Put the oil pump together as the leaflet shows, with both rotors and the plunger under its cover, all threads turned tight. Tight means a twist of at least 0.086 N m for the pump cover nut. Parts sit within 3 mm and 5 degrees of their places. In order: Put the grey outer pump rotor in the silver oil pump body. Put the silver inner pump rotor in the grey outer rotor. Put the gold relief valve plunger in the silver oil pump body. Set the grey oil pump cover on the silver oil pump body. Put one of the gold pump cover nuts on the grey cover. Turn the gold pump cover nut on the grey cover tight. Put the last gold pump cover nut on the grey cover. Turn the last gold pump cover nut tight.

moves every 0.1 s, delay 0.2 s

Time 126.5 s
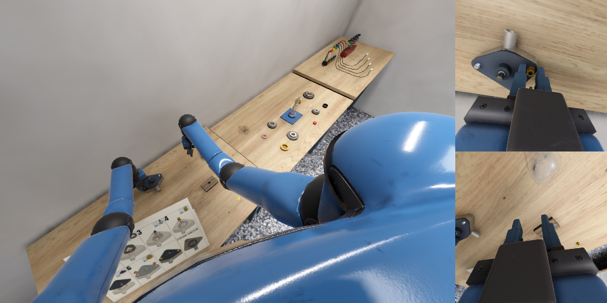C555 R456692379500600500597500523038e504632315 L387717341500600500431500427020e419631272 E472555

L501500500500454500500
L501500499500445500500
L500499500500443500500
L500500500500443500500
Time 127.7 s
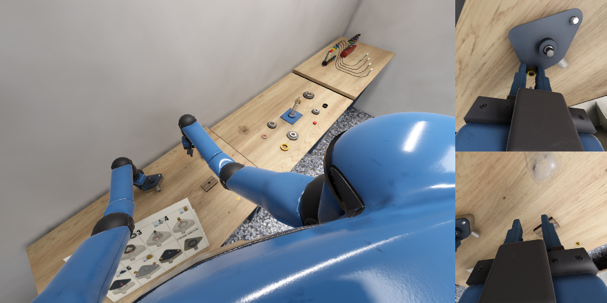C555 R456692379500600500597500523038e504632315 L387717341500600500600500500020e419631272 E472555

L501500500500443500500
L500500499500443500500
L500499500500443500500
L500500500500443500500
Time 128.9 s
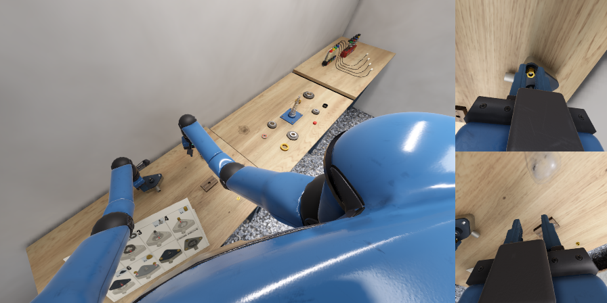C555 R456692379500600500597500523038e504632315 L387717341500600500414500550020e419631273 E472555

L500499500500489500500
L500500499500498500500
hold
hold
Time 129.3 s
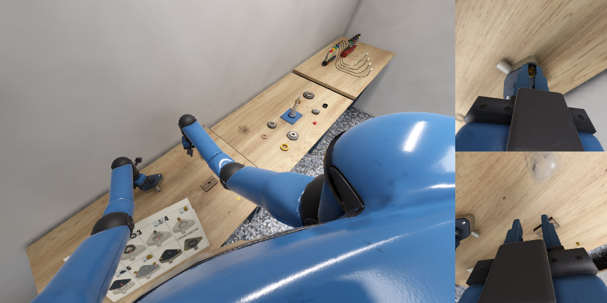C555 R456692379500600500597500523038e504632315 L387717341500600500403500523012e419631272 E472555

L500500500500504500500
L500500500500525500500
L500500500500546500500
L500500500500555500500
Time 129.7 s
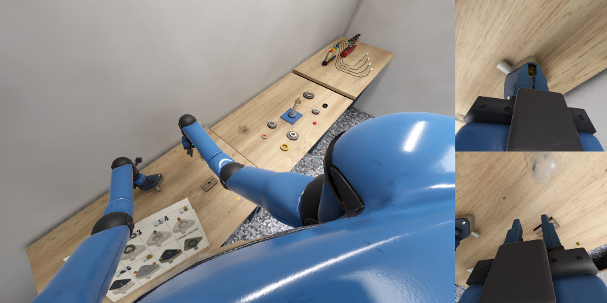C555 R456692379500600500597500523038e504632315 L387717341500600500408500538012e419631273 E472555

L500500500500557500500
L500500500500557500500
L500500500500557500500
L500500500500557500500
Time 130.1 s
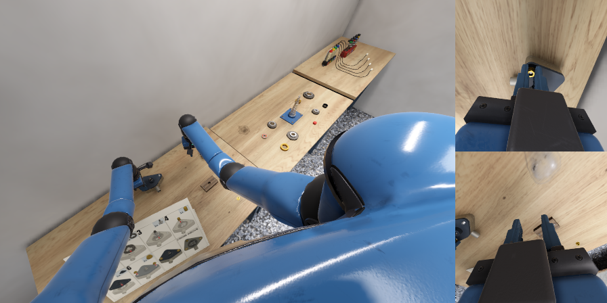C555 R456692379500600500597500523038e504632315 L387717341500600500468500595012e419631273 E472555

L500500500500557500500
L500500500500557500500
L500500499500557500500
L500500499500557500500
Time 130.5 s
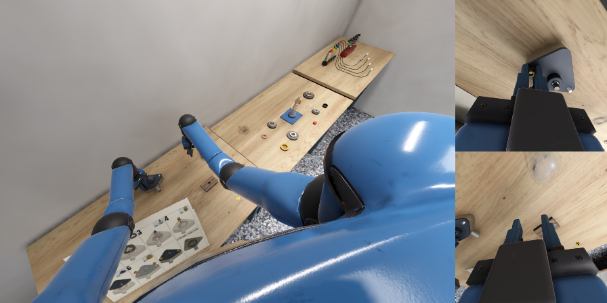C555 R456692379500600500597500523038e504632315 L387717341500600500552500585012e419631272 E472555

L500500499500557500500
L500500499500557500500
L500500500499557500500
L500500500499557500500
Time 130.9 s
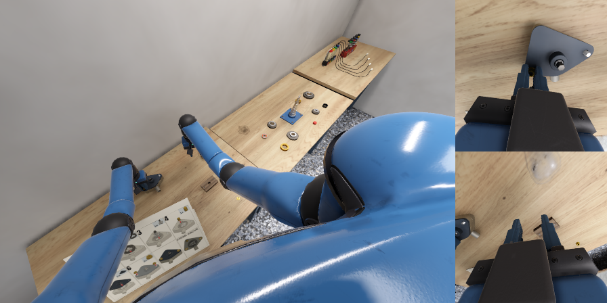C555 R456692379500600500597500523038e504632315 L387717341500600500599500515012e419631272 E472555

L500500500500557500500
L500500500500557500500
L500500499500557500500
L500500500500557500500
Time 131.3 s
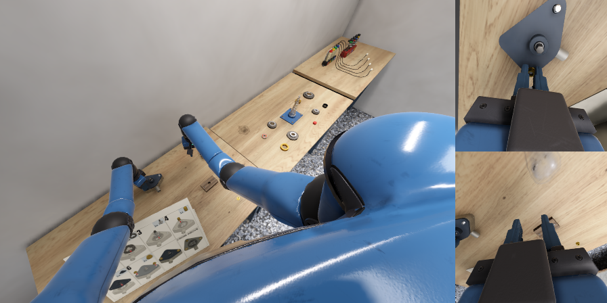C555 R456692379500600500597500523038e504632315 L387717341500600500575500434012e419631273 E472555

L500500499500557500500
L500500500500557500500
L500500500500557500500
L500500500500557500500
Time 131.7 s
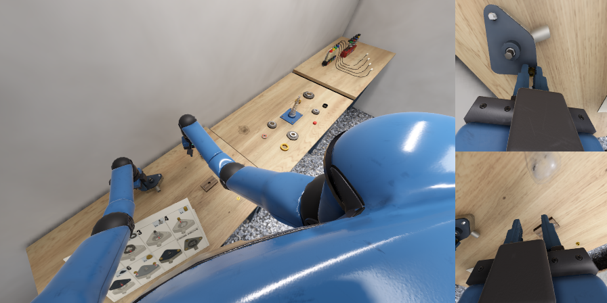C555 R456692379500600500597500523038e504632315 L387717341500600500498500400012e419631273 E472555

L500500500500553500500
L500500500500533500500
hold
L500500500500502500500
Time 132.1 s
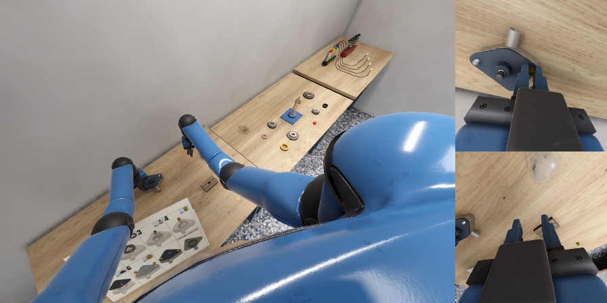C555 R456692379500600500597500523038e504632315 L387717341500600500433500426012e419631273 E472555

hold
hold
L500500500500500500510
L500500500500500500508
hold
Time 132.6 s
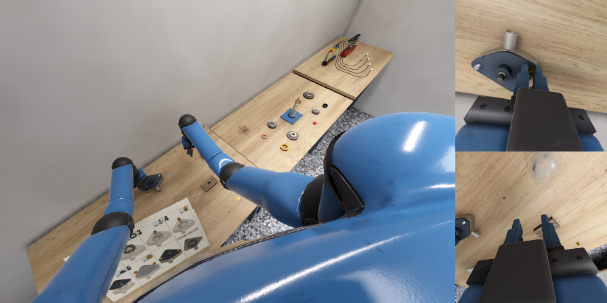C555 R456692379500600500597500523038e504632315 L387717341500600500431500427012e419631273 E472555

hold
L500499500500496500500
L500499499500475500500
L500499499500454500500
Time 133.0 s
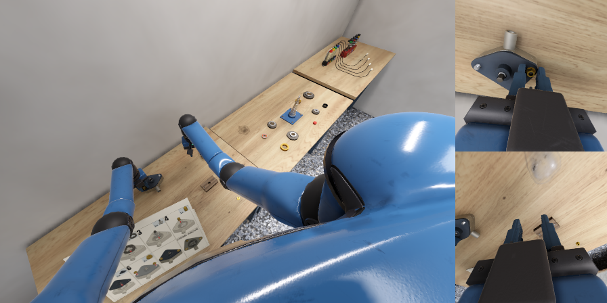C555 R456692379500600500597500523038e504632315 L387717341500600500432500427020e419631273 E472555

L500500500500445500500
L500500500500443500500
L500500500500443500500
L500500500500443500500
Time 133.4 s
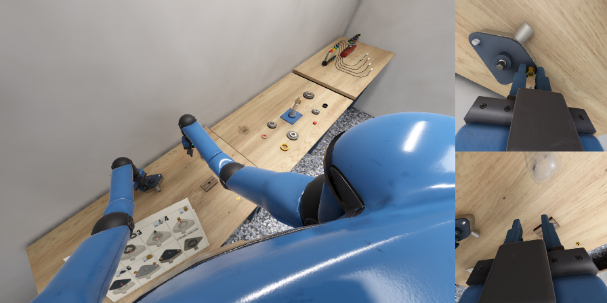C555 R456692379500600500597500523038e504632315 L387717341500600500493500400020e419631273 E472555

L500499500500443500500
L500499499500443500500
L500500499500443500500
L500500500500443500500
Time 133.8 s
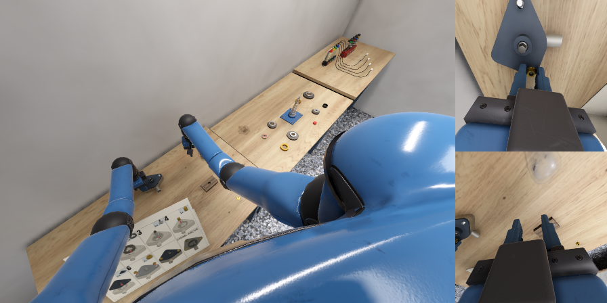C555 R456692379500600500597500523038e504632315 L387717341500600500572500431020e419631272 E472555

L500499500500443500500
L501499500500443500500
L501500500500443500500
L500500500500443500500
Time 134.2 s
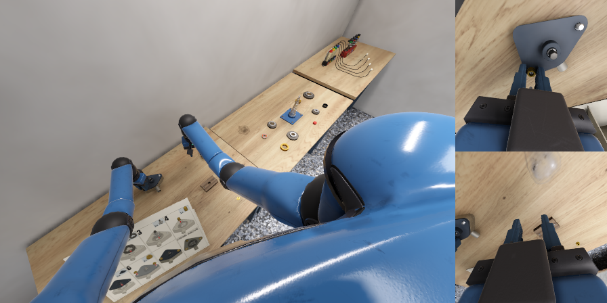C555 R456692379500600500597500523038e504632315 L387717341500600500599500511020e419631272 E472555

L500499500500443500500
L500499499500443500500
L500500499500443500500
L500500500500443500500
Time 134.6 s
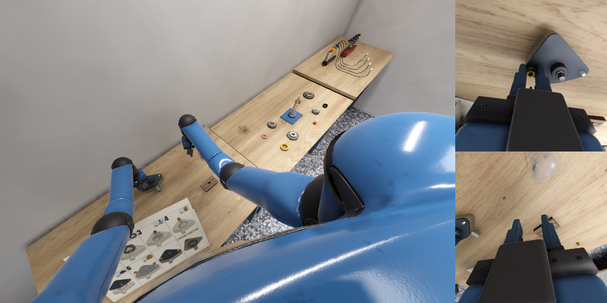C555 R456692379500600500597500523038e504632315 L387717341500600500555500583020e419631272 E472555

L500499500500443500500
L500500500500443500500
L500500500500443500500
L500499500500443500500
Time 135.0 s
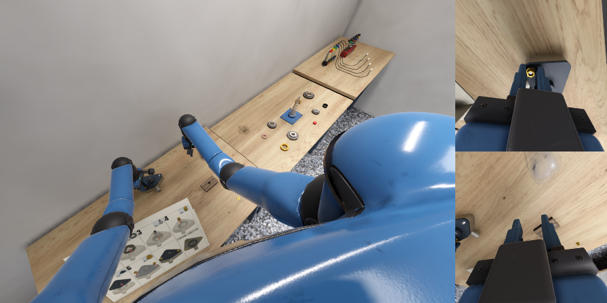C555 R456692379500600500597500523038e504632315 L387717341500600500472500596020e419631273 E472555

L500500500500443500500
L500500499500447500480
L501499500500468501500
L501500500500489501500
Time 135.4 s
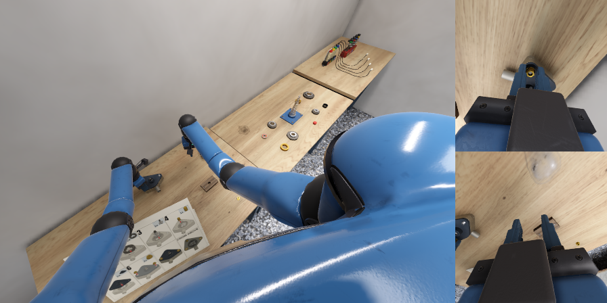C555 R456692379500600500597500523038e504632315 L387717341500600500409501541020e419630273 E472555

hold
hold
hold
L500500499500504500500
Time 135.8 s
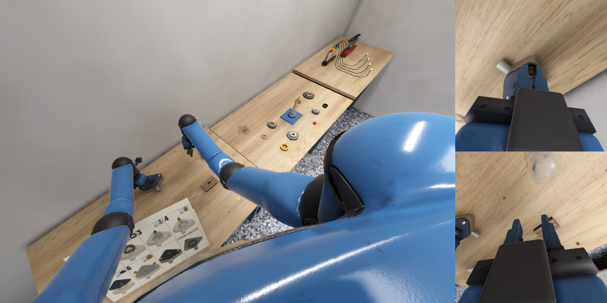C555 R456692379500600500597500523038e504632315 L387717341500600500403500523012e419631273 E472555

L500500499500524500500
L500500499500546500500
L500500499500555500500
L500500499500557499500
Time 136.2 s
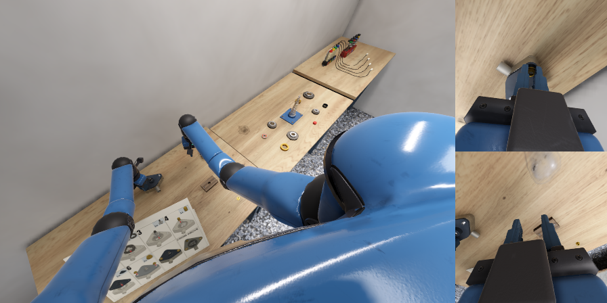C555 R456692379500600500597500523038e504632315 L387717341500600500412500547012e419631272 E472555

L500500499500557500500
L500500500500557500500
L500500500499557500500
L500500500500557500500
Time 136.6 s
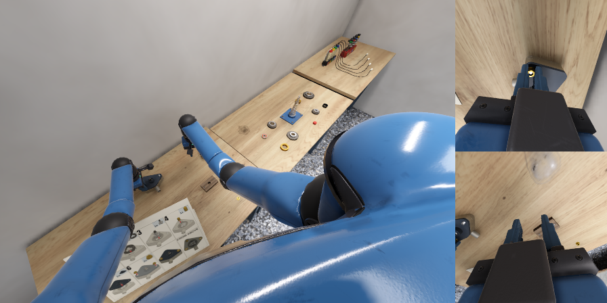C555 R456692379500600500597500523038e504632315 L387717341500600500479500598012e419631272 E472555

L500500500500557500500
L499500500500557500500
L499500500500557500500
L499500500500557500500
